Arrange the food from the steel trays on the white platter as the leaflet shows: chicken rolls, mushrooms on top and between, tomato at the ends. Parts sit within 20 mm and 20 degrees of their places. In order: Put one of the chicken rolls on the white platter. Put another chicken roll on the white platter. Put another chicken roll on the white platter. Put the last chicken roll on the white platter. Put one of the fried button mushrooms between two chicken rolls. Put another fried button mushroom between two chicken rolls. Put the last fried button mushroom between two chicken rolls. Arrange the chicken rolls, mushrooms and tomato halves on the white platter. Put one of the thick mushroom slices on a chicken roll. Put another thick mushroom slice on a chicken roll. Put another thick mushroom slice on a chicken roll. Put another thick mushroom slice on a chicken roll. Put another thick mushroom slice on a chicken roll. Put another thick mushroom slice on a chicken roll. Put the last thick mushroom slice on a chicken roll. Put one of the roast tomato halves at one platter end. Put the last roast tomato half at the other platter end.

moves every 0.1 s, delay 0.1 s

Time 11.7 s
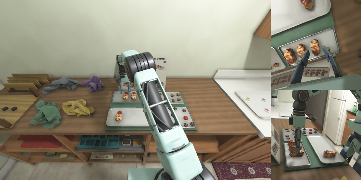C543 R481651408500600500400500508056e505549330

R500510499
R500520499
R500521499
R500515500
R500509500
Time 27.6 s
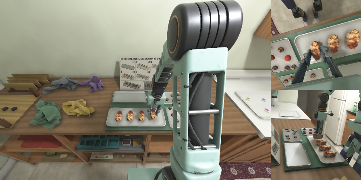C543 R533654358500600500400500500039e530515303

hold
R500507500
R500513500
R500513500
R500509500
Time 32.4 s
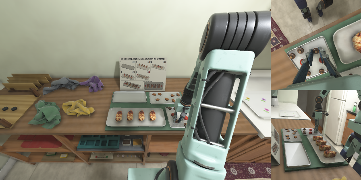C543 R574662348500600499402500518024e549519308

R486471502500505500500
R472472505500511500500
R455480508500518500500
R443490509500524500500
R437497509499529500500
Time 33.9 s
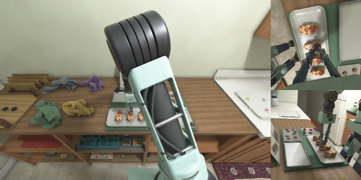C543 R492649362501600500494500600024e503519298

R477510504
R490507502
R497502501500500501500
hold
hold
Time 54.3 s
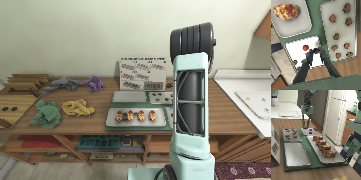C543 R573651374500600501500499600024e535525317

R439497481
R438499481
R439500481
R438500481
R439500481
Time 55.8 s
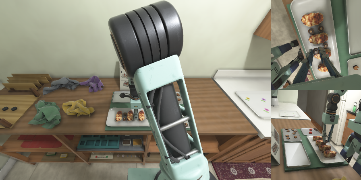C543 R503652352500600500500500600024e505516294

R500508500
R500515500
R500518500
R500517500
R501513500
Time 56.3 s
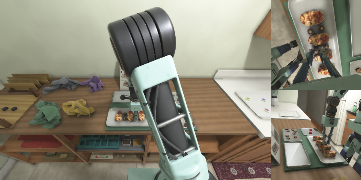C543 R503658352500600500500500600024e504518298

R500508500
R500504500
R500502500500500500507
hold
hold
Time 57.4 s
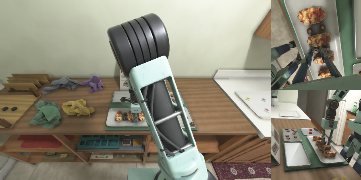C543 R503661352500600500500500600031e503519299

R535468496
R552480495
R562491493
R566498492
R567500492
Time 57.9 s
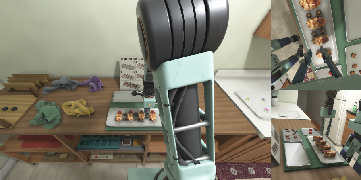C543 R520646350500600500500500600036e516511291

R566501492
R567501492
R566500492
R566500492
R565504492
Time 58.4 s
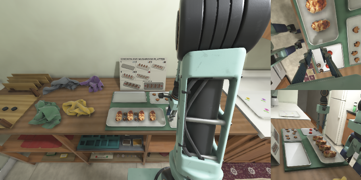C543 R560646345499600500500500600036e530510295

R562509492
R547516494
R527521497
R511516499
R503508500
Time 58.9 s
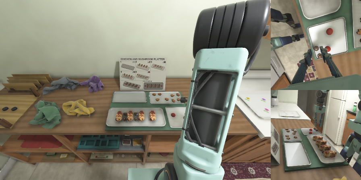C543 R586651342499600500500500600036e543516305

hold
R499501500
hold
hold
R500509501
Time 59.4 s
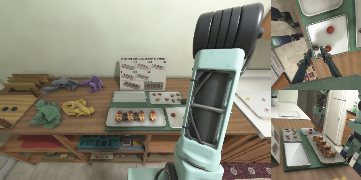C543 R588655341500600500500500600036e544517306

R500517501
R500517500
R499512500e502506508
R499507500e500504506
R500504500e500502503
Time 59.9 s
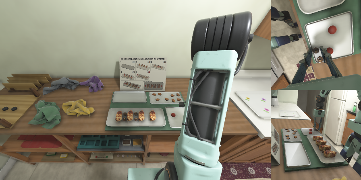C543 R588662342500600500500500600036e546520311

hold
hold
R500500501500500500487
hold
hold
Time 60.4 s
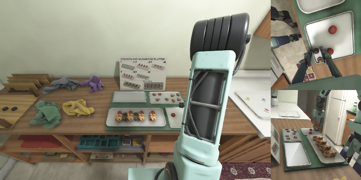C543 R588662342500600500500500600033e546521312

hold
R500501500
hold
hold
R500490499
R498478500
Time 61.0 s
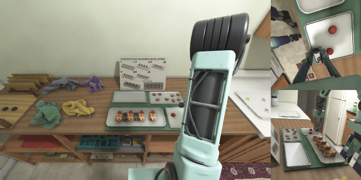C543 R588662342500600500500500600024e546521312

R486470505
R471470510
R454480515500500500500
R442491519
R437498521
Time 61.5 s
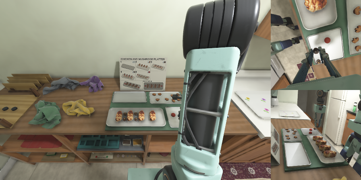C543 R573649347500600500500500600024e536514302

R436500522
R436500522
R438500521
R440502520
R443505518
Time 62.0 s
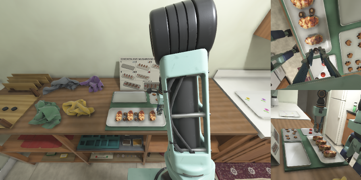C543 R539649359501600500500500600024e520515301

R459508513
R476510508
R490507504
hold
R500500500
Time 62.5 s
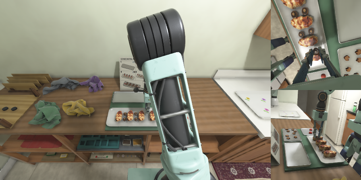C543 R523652364500600500500500600024e511519304

hold
R500501500
R500507500
R500515500
R500518501
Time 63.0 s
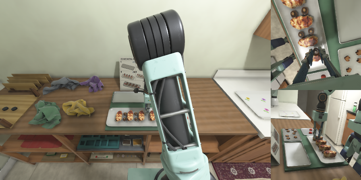C543 R523654364500600500500500600024e511519304

R500517500
R500513500
R500508500
R500504500
R500502500500500500507
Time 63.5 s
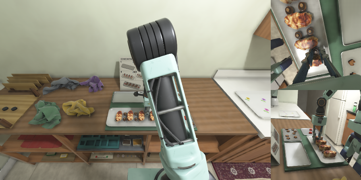C543 R523661364500600500500500600024e510523309

hold
hold
hold
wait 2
R500485500
R504471499500500500505
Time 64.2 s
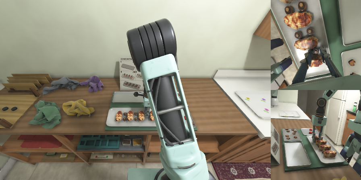C543 R523661364500600500500500600031e510523310

R520466494
R540471489
R557483485
R566494483
R570499482
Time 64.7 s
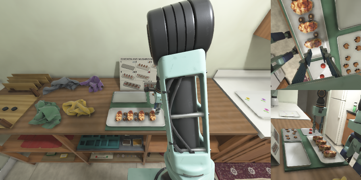C543 R542647359500600500500500600036e519515301

R570500482
R569500482
R569501482e527504509
R570502482e528507511
R566505483
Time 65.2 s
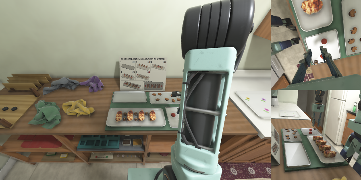C543 R579648349499600500500500600036e536515303

R551513487
R533519491
R515515496
R504508499
hold
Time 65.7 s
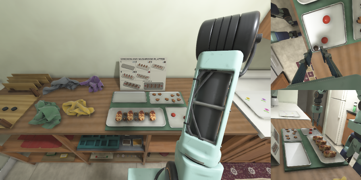C543 R599654343499600500500500600036e549520310

R499501500
hold
hold
R500509500
R499517500
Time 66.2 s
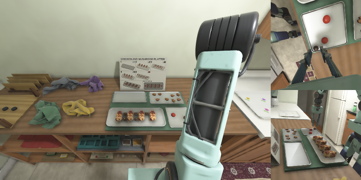C543 R599655344500600500500500600036e549520310

R499517500
R499512500
R500507500
R500504500
R500502500
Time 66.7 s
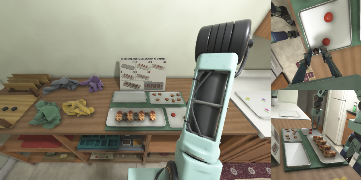C543 R599662343500600500500500600036e551524314

hold
hold
R500501500500500500486
hold
hold
hold
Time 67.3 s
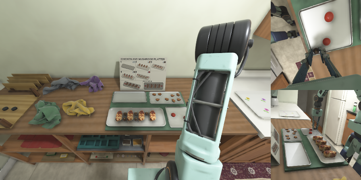C543 R599662343500600500500500600025e551524314

hold
hold
R500491501
R498480501
R489470501
R477468502
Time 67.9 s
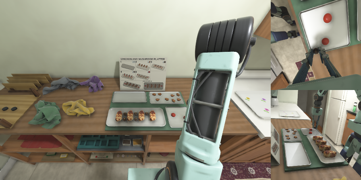C543 R599658344500600500500500600024e550522312

R459476505
R444487507
R438495507
R437498507
R437500507
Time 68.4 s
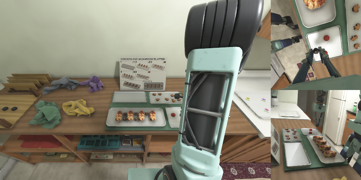C543 R576647346501600500500500600024e535513301

R438500507
R437500507
R438500507
R440502507
R445505506
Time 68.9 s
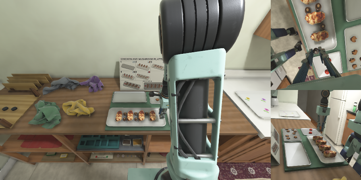C543 R542647350501600500500500600024e521512295

R461509504
R477511503
R490507502
hold
R500500500
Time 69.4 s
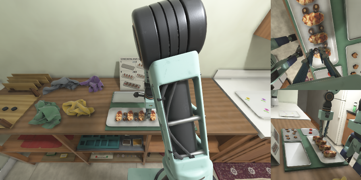C543 R523651352501600500500500600024e513514296

hold
R501502500
R500508500
R500516500
R500520500
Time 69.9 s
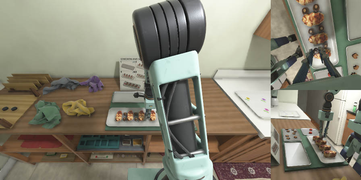C543 R523653352500600500500500600024e513515297

R500519500
R500514500
R500509500
R500504500
R500502500500500500507
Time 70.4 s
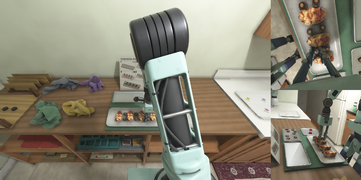C543 R523661352500600500500500600024e512519304

hold
hold
hold
hold
hold
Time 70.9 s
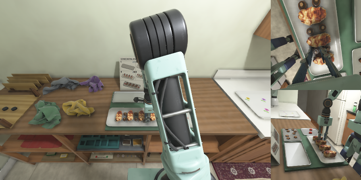C543 R523662352500600500500500600031e512519304

R500485500
R502471503500502500510
R509466516500511500500
R518471533500523500500
R525483548500534500500
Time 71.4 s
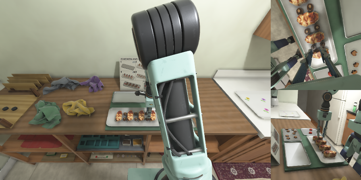C543 R526650357500600500511500599031e513515299

R529494554500542500500e489526535
R530500555500545500500e489533541
R529501554500544500500
R530506555501543500500
R529512554501540500500
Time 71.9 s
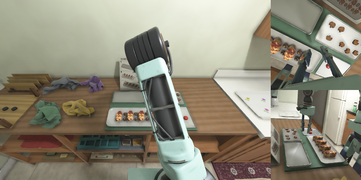C543 R541648385500600499578501563041e509529316

R521521540501528500500
R512525522501515500500
R504519508
R501509502
hold
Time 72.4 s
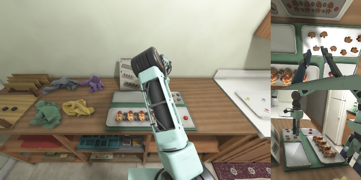C543 R549657400500600499595501531041e512547331

R500500500501500500500
hold
hold
R501507500
R501513500
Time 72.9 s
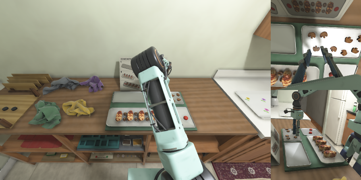C543 R549658400500600500595500531041e512546331

R501513500
R500509500
R500506500
hold
R500501500
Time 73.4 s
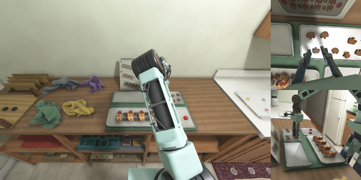C543 R549663400500600500595500531041e513549333

R500500500500500500489
hold
hold
hold
hold
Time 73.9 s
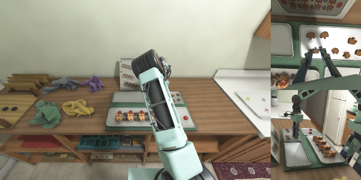C543 R549663400500600500595500531031e513549333

R500500500500500500497
hold
R500500500500500500490
hold
R500499500500500500505
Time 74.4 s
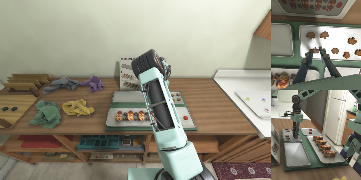C543 R549663400500600500595500531028e513549333

R500493500500500500505
R499485499500498500500
R494473497500490500500
R488466494500480500500
R477469489500469500500
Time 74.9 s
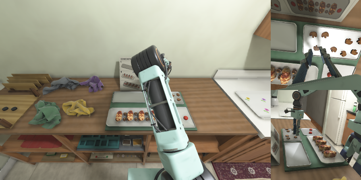C543 R547654399500600500591500540030e513545330

R468479484500461499500
R463489482500458499500
R463496482499457500500
R466499483499458500500
R468500484499458500500
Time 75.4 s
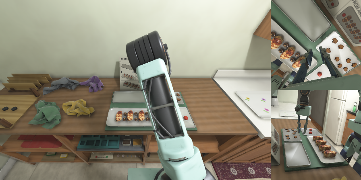C543 R530647391500600500540499592030e510532319

R467500483500457500500
R468500484500458500500
R468500485499458500500
R468500485499457500500
R469500484500458500500e498493489
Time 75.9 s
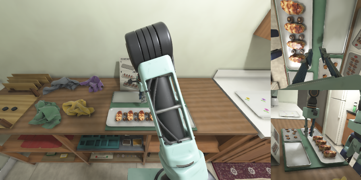C543 R514647383501600500470500595030e509525311

R468500483500458501500e498494490
R467499484499458501500
R466500483499458500500
R464500482500458500500
R462500481500458500500
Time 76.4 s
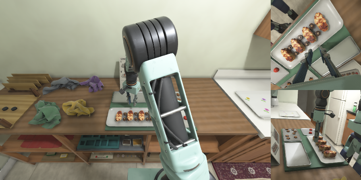C543 R495646373500600500407500538030e508522306

R459502480500459500500
R458504479500463500500
R466507483500477500500
R479509489500492500500
R490507495
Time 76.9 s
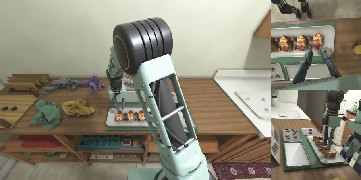C543 R475649363501600501402501478030e505521303

R497503498499500501500
R500500500
hold
R502499501500500500511
R511491506
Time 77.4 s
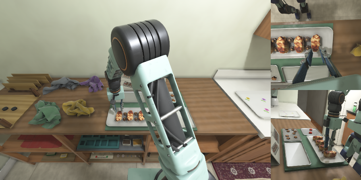C543 R473650363500600500403500478030e504522304

R524484512500501500500
R542486521500502500500
R557493528500502500500
R562498532500502500500
R563500532500503500500
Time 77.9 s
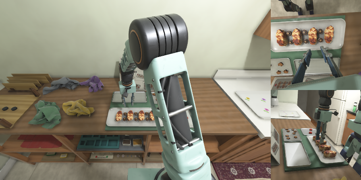C543 R494644373500600500402500480041e512520305

R563500531500503500500
R563500532500503500500
R563500532500503499500
R563502532501503499500
R561509530501502500500
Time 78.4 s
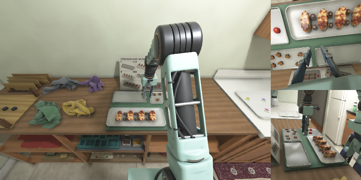C543 R524644388500600499401500485041e525525316

R556517528501502500500
R538527519
R518530510
R505522504
R501510501
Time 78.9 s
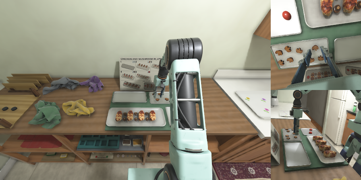C543 R549656400499600500401499488041e537536328

hold
hold
hold
hold
R500507500
R500513499
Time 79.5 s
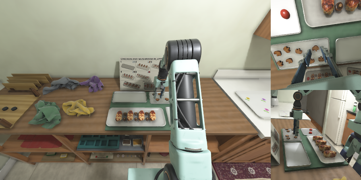C543 R549657400500600500401500487041e537537329

R500513499
R500509499
R500505499
R500503499
hold
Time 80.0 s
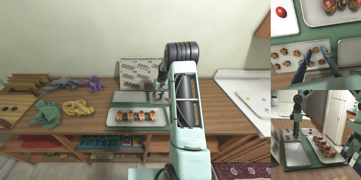C543 R549663400500600500401500487041e537539330

hold
R500500500499500500489
hold
hold
hold
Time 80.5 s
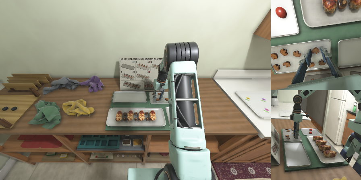C543 R549663400500600500401500487032e537540331

hold
hold
R500493500
R499483500501498500500
R493471497501489500500
R485464492500477500500e495478482
